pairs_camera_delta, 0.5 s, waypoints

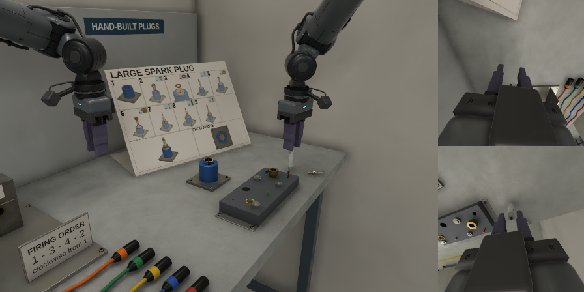R 199 -6 872, -1 93 36, 70 -25 67, 25. L -284 4 748, -1 93 36, 69 27 -68, 33. Base. Camera 387, 1 -93 -36

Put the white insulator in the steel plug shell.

R: position x=+0 y=+14 z=+5 | L: position x=+0 y=+0 z=+0 | base forward=+0 left=+0 turn_left=+0.0
